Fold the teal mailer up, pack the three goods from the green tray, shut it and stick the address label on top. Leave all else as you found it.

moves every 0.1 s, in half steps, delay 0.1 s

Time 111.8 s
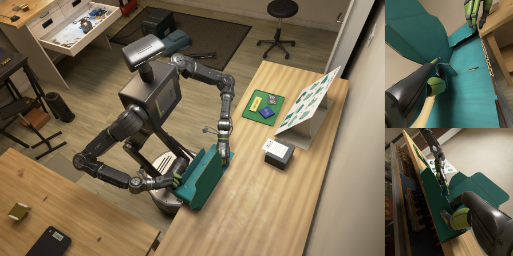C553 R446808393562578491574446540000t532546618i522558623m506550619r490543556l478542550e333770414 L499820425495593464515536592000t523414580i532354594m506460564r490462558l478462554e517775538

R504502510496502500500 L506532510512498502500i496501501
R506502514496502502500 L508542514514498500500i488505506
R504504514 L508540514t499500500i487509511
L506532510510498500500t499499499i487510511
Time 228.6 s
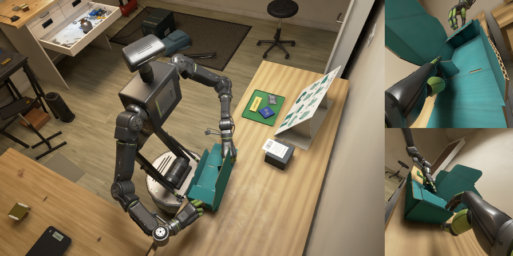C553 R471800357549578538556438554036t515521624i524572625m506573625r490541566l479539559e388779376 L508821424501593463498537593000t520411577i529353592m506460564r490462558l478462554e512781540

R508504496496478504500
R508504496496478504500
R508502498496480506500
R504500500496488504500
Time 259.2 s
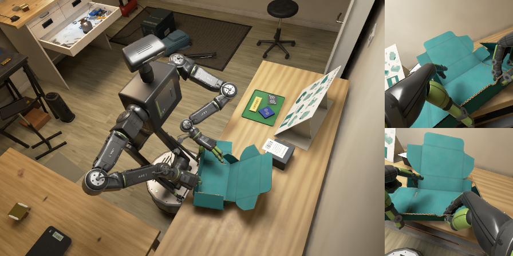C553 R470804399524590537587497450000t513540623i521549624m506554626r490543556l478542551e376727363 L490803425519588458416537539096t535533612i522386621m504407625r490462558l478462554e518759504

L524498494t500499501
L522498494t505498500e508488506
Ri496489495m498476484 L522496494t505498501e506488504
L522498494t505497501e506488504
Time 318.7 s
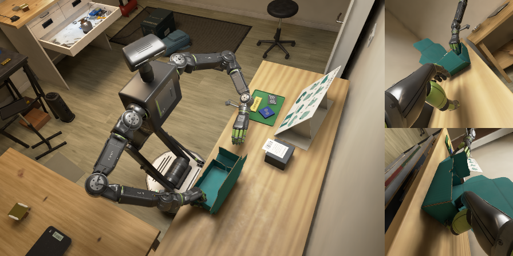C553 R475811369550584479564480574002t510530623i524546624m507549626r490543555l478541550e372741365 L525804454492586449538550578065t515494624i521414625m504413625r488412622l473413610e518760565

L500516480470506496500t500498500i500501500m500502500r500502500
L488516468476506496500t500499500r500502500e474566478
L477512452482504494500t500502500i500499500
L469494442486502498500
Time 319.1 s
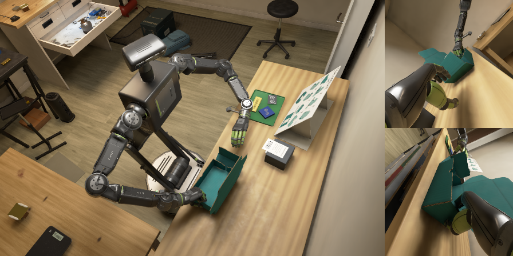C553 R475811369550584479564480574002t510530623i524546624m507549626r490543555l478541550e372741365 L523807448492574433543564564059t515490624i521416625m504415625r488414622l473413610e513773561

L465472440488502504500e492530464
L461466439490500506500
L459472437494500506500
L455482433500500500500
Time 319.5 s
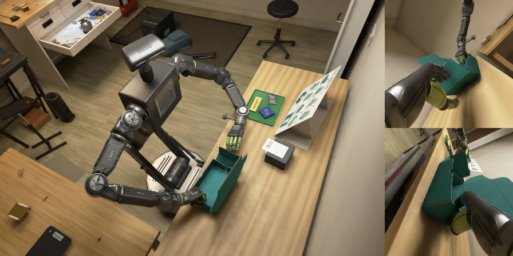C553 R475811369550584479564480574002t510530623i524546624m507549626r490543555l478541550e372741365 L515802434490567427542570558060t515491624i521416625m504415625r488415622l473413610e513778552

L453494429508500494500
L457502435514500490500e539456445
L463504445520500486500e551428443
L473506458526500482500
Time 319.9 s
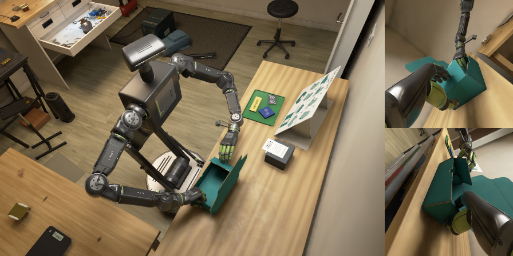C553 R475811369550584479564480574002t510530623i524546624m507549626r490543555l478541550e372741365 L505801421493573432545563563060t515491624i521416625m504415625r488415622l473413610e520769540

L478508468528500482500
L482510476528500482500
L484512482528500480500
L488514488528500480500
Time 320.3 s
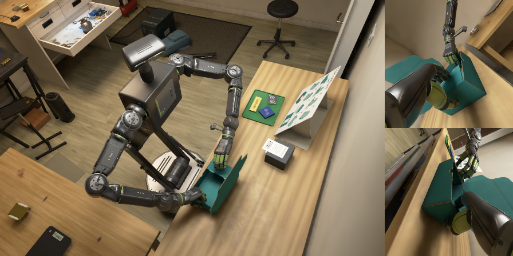C553 R475811369550584479564480574002t510530623i524546624m507549626r490543555l478541550e372741365 L501803415504585448553543574060t515491624i521416625m504415625r488415622l473413610e528740522

L494514492530500480500
L496514494530500480500
L498512496528500480500
L500508498520500486500
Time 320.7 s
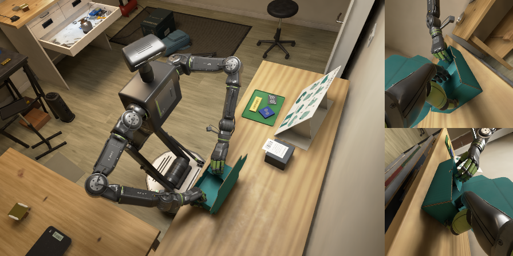C553 R475811369550584479564480574002t510530623i524546624m507549626r490543555l478541550e372741365 L500805414518592466557518580061t515491624i521415625m504415625r488415622l473413610e519713501

L502504500
hold
hold
L500506498t500497500i499500500m500503500r500503500l500502500
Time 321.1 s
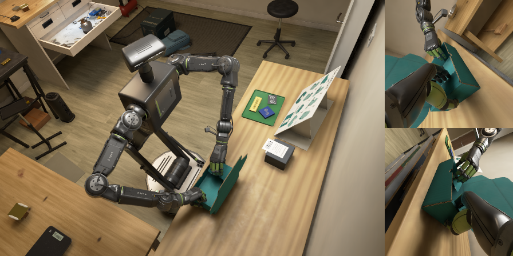C553 R475811369550584479564480574002t510530623i524546624m507549626r490543555l478541550e372741365 L501806414522593472558511581061t515491624i521415625m504415625r488415622l473413610e517711499

L500510498t500495500i500501500m500505500r500505500l500504500
L500512498r500505500
L502510496t500496500m500505500r500505500l500503500
L500512496t500494500i500504500m500501500l500504500
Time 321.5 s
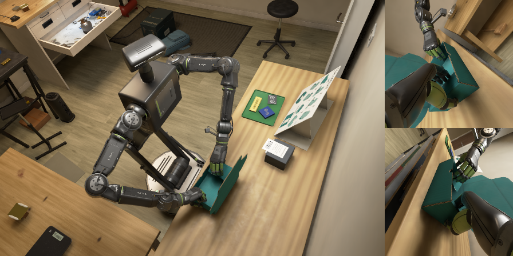C553 R475811369550584479564480574002t510530623i524546624m507549626r490543555l478541550e372741365 L501807414522593472558511581056t515488624i521415625m504419625r488419622l473417610e517712498

L500512496t500493499
L502512498t501492499i500504500r500501500
L502512500t501491499m500501500r500501500l500501500
L504514502t502490500i500505500m500503500r500502500l500502500
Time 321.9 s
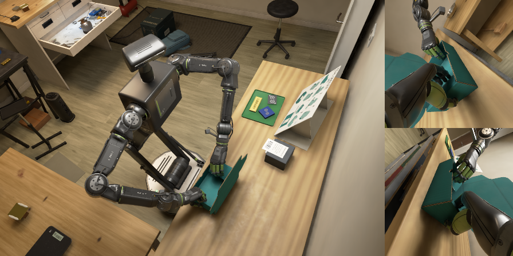C553 R475811369550584479564480574002t510530623i524546624m507549626r490543555l478541550e372741365 L501810414522593472558511581052t514486624i521417625m504420625r488422622l473421610e517714497

L504514502t502489500i500506500
L504514502t502489499i500507500m500504500r500503500l500503500
L502512502t502488498i500507499m500504499r500503500l500503500
L502510502t502487498i500508499m500505499r500504500l500503500
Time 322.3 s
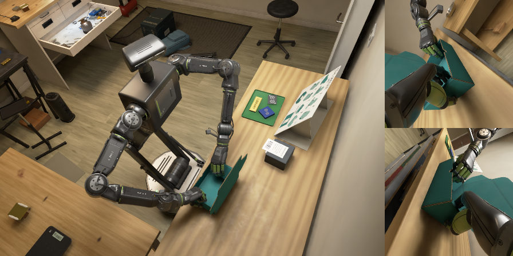C553 R475811369550584479564480574002t510530623i524546624m507549626r490543555l478541550e372741365 L502812415522593472558511581044t515481624i521421625m504423625r488424622l472423610e518715498

L504508502498500502500t502487498i500508499m500505499l500503500
L504506502496500502500t503487498i499508499r500502500
L504504502496500502500t503486498i499508499m500505500r500502500l500503500
L502504502t503486497i499508499m500505499r500503500l500503500
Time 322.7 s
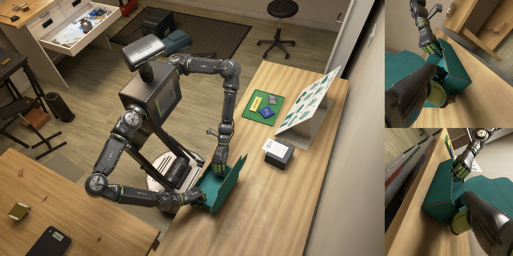C553 R475811369550584479564480574002t510530623i524546624m507549626r490543555l478541550e372741365 L503813416522593471558512581033t515475623i521426625m504428624r488428622l472426610e519717500

L502504502496500504500t502486497i500509499m500506499r500503500l500503500
L500504500494500506500t502485497i500509499m500506499r500504500l500503500
L500502500494500506500t503485496i500508498m500506499l500503500
L500502500494500504500t503484496i500509498m500506499r500503500l500503500
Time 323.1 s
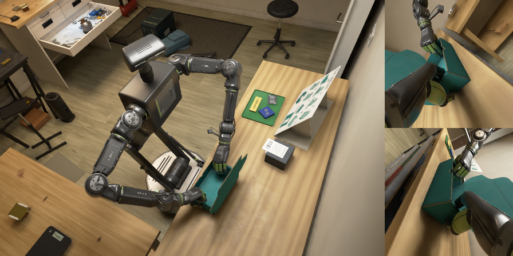C553 R475812369550584479564480574002t510530623i524546624m507549626r490543555l478541550e372741365 L503814417519593468557516581022t515470623i520432625m504433624r488433622l472431610e523722505

L500502500492500504500t503482494i500511497m500508498r500503500l500503500
L500502498492500506500t503482494
L502502498492500506500t504480494i500511497m500508498r500505498l500502500
L502500500492500506500t504480493i500512497
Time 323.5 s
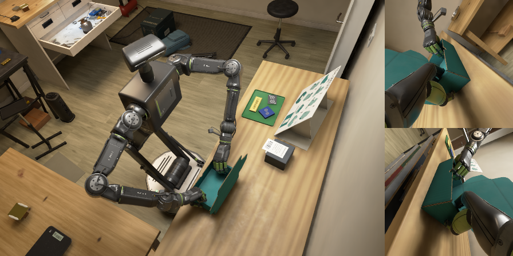C553 R475812369550584479564480574002t510530623i524546624m507549626r490543555l478541550e372741365 L503814417517592464557521580020t515468623i521433625m504434625r488434622l472434610e525726508

L502500500494500506500t504479493m500509497r500505498
Lt504478492i499513496m500510496
L502502498
Lt505476491i499514496
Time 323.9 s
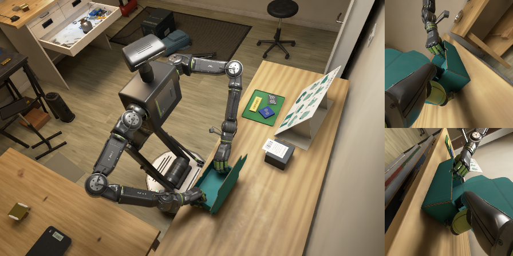C553 R475811369550584479564480574002t510530623i524546624m507549626r490543555l478541550e372741365 L503814418514591461556525579019t514467623i521433625m504434625r487434622l472434610e527732514

hold
Lt505475490i500515495m501511496
Lt505474489r501506498
hold
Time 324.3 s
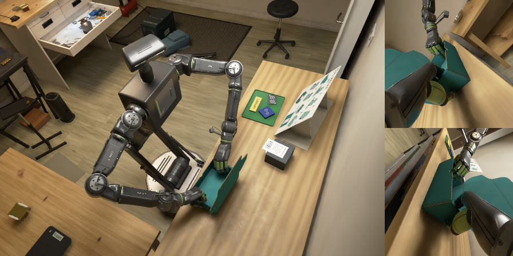C553 R475812369550584479564480574002t510530623i524546624m507549626r490543555l478541550e372741365 L504814418514591461556525579017t515467623i521435625m504435625r487435622l472434610e527732514

Lt505473489i499514495m500510496
L500500498498500500500
Lt506470486i499516494m500512495l500503500
Lt506469486i500517494m500512495r500505498l500504499
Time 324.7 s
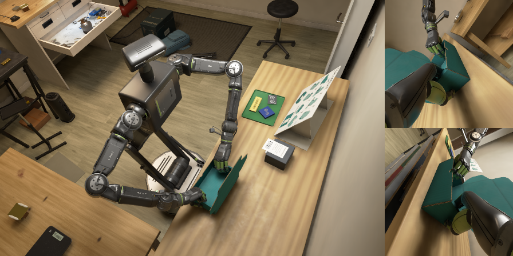C553 R475812369550584479564480574002t510530623i524546624m507549626r490543555l478541550e372741365 L504814418514591461557525579013t515465622i520437624m504437624r488436621l472434610e527732514

L498500494m500512496l501504499
Lt505471486i500510497r500502500l501505499
Ll501504499
hold
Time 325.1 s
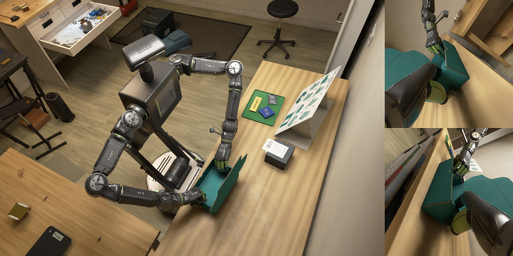C553 R475811369550584479564480574002t509530623i524546624m507549626r490543555l478541550e372741365 L504814419514591461557525579004t516462622i521443623m504442623r488439620l472437609e527733515

Lr500503499
L496498492494500506500
L498498494486500510500
L500496496480498514500t505470485m501507497e497606564
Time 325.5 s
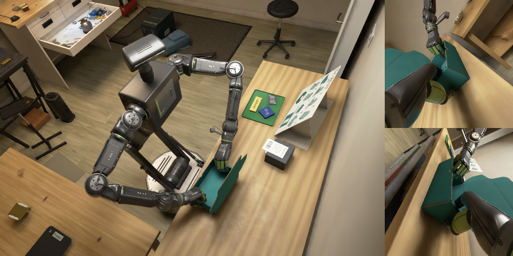C553 R475811369550584479564480574002t509530623i524546624m507549626r490543555l478541550e372741365 L504814418511590458556530577004t515462622i520444623m504442624r488440620l472436609e528741520

L502496498478498514500
L504496498482498510500l500505499
L504496496488498506500r500504499
L504496496l500506499
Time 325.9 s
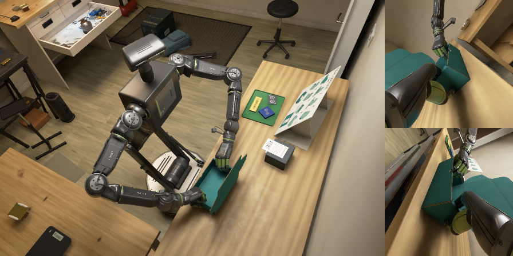C553 R475811369550584479564480574002t509530623i524546624m507549626r490543555l478541550e372741365 L503814418505587451554539574005t515463622i521443623m505442624r488439621l473433609e526756529

hold
Lr500505498l499507499
L504494496486498508500
L504494498480498512500
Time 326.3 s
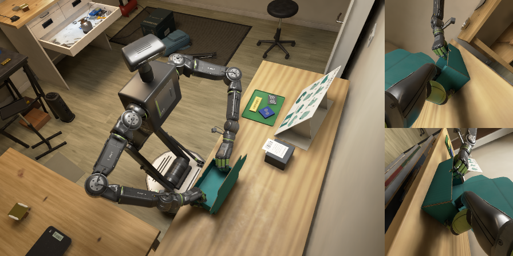C553 R475811369550584479564480574002t509530623i524546624m507549626r490543555l478541550e372741365 L503814418505586450554540574005t515463622i521443623m505442624r487439621l473433609e525758529

L508494500474496516500
L510492502472496518500t506469485i500508497r501505498
L510494504474496516500m500505497l499507499
hold
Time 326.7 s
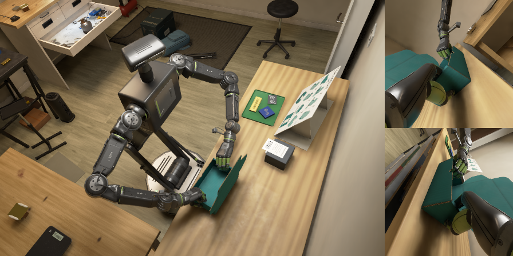C553 R475811369550584479564480574002t509531623i524546624m507549626r490543555l478541550e372741365 L503814418499582442550550570008t514466623i521441623m505443624r488439621l473430609e520770535

L510494502482498508500
Lm500505497l498508499
hold
hold
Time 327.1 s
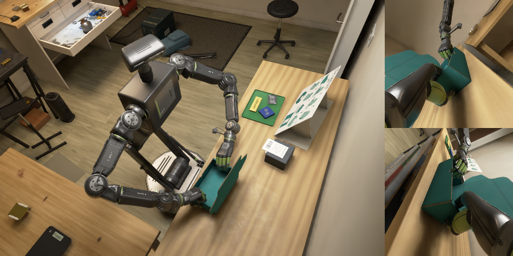C553 R475811369550584479564480574002t509530623i524546624m507549626r490543555l478541550e372741365 L503814418499581441550551570009t515466623i521441623m505443624r488439621l473429609e519771535

L506496498496498500500
L502498496508498492500
L498500492514500488500e531424462
L492502490516500488500t506470486i499507498m500507496r500507497e527398440
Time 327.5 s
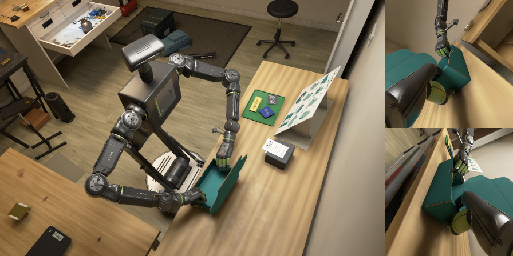C553 R475812369550584479564480574002t509530623i524546624m507549626r490543555l478541550e372741365 L504814418506587451554539575006t516463622i521443623m505441624r488438621l472432609e526756529

L488506488518498488500e515372418
R498526502e508510498 L486508488522498486500i499507498l500505500e493358396
L488512490524500484500t505471486e468364386
L490514492524500484500t504468483i500511495m500506498r500502500l502502500
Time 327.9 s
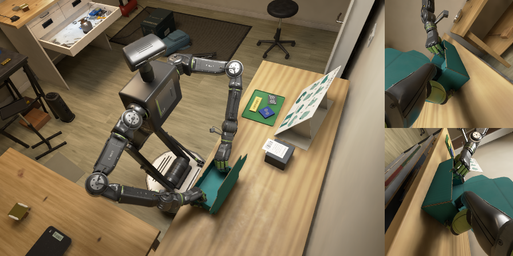C553 R475812369550584479564481574002t509530623i524546624m507549626r490543555l478541550e372741365 L504814418518592465557519580004t515462622i520444623m504443623r488441620l471437609e524725508

L492514492516500492500l501502500
L494512494506498498500
Lt505469484r500502500l500501500
Ll500501500
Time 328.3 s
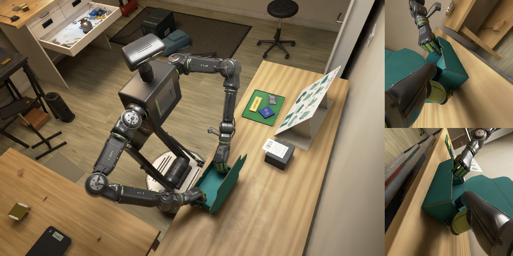C553 R475812369550584479564480574002t509530623i524546624m507549626r490543555l478541550e372740365 L505814418523593471557511581004t515462622i521444622m504443623r487441621l472439609e520717501

R498524502 Lr501503499
R498514502 L494506494
R500506504 L496502498
R520504522502496502500 L512500516
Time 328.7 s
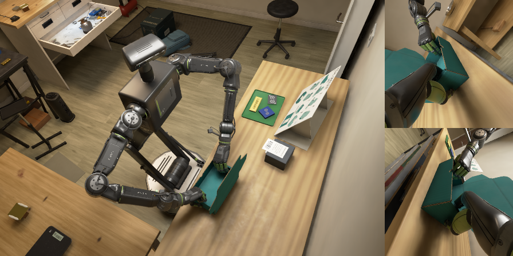C553 R475811369549584479564481574002t509530623i524546624m507549626r490543555l478541550e372740365 L505814418522593472558511581004t515462622i521444622m504442623r488441621l472439609e520716501

R539502545 L531500538500498500500
R551502561500494502500 L543502555500496500500
R555502567500494502500 L545500561500494502500
R555502565500494502500 L545500559
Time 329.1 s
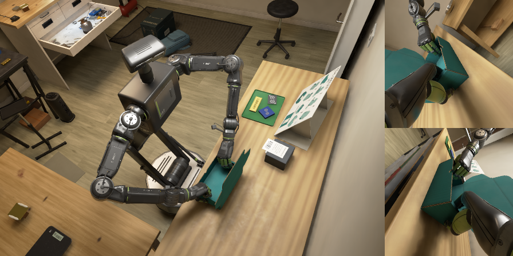C553 R485812378550585480562481576002t509529623i523545624m507548626r490543556l478541550e381743363 L513814428523594473555510583004t515461622i521443623m504442624r488441621l472439609e526719514

R551502561500494500500 L543500557498496500500
R549502561502494500500e560514495 L543500555498494500500
R545502557 L539500551500496500500
R527502538500496500500t510535484m497481487 L524500532e503522544
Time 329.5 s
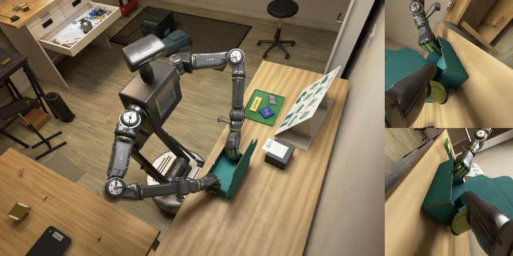C553 R495812388550585482560481578002t509529623i523545624m507548626r490543556l478541550e390744361 L521814439524593473553511584004t515461622i521443623m504442624r488441621l472439609e529725528

R510502520 L508500512i499513495m501508497l501502500e500504510
Le500500498
L498500500500498500500
hold
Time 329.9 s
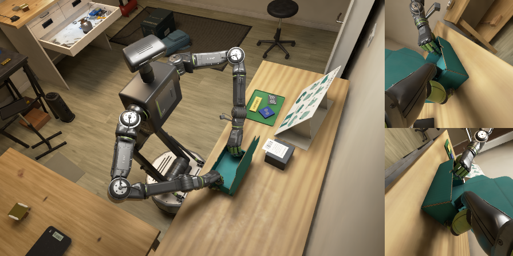C553 R498812391551584482559481578003t509529623i523545624m506548626r490543556l478541550e395745361 L524814441524593474553510584004t515461622i520443623m505442624r488441621l473439609e529726534

hold
R500498504500500500500 L500498502500500500500
hold
R500498504
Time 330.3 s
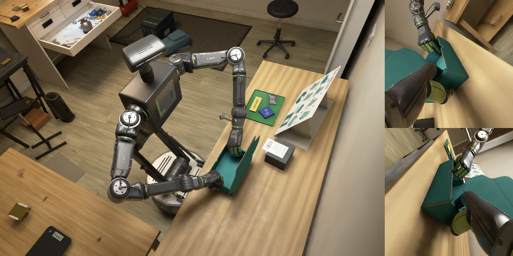C553 R498812391551584482559481578003t509529623i523545624m506548626r490543556l478541550e394745361 L524814442524593474553510584004t515461622i520443623m505442624r488441621l473439609e529726534

hold
Rt508532488i495487493m498484489 Lt503475488i500511496m500507497r500503499l500502500
R500500506t503514496i498494497m499493496 L498500500t501489496i500505498m500503499r500501500l500501500
R500502508500500502500t500499500i500501500m500501500 L498500498t500501500i500499500m500499500r500499500l500499500
Rt500497500i500502501m500503500 L498500498t500502500i500497500m500497500r500497500l500497500
Rt501496500i501504501m500505500 Lt500503499i500495500m500495500r500495500l500494500
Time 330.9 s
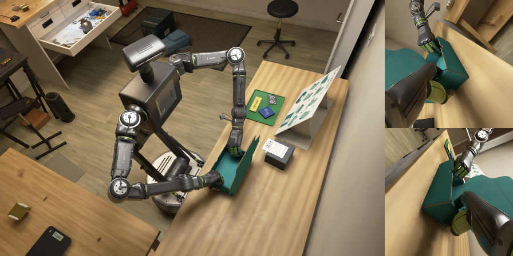C553 R498812391550585482559481578006t508526623i524546624m506549626r490543556l478541550e395745361 L524814441524593474553510584007t515464623i520442623m505441624r488440621l473439609e529726534

Rt504489500i501519501m500521500r500500503l501498502 Lt500516501i500484502m500485501r500489500l499484500
Rt506482501i501525502m500525500r500498505l501498505 Lt500520501i501486502r500489501
Rt505487501i500522500r500498510l500499504 Lt500516502m499490501r500490501l500490500
Rt503499501i499513500m500509499r500498510l500500506 Lt500505501
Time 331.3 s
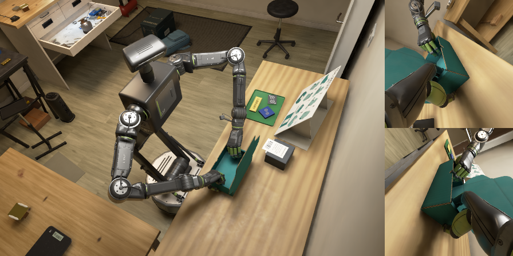C553 R498812391550585482559481578041t513512624i525566626m506571626r490542558l479539554e395745361 L524814441524593474553510584038t515480624i520427625m505427625r488429621l472424610e529726533

Rt501508500
R500506504r500500508l501500504 Li500499500
Ri500501500r500500508
Rr499501509 L500498502
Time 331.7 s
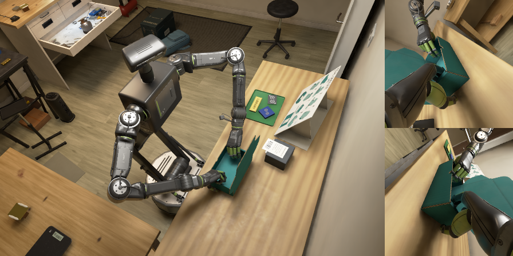C553 R498811391551584482559481578043t515518624i524574626m506576625r490540564l479539559e395744361 L523814441524593474553510584041t515482624i521426625m504425625r488425622l473422610e529726533

R500508504t500501501 L498498500
R502508506
hold
R500506506 L500496502
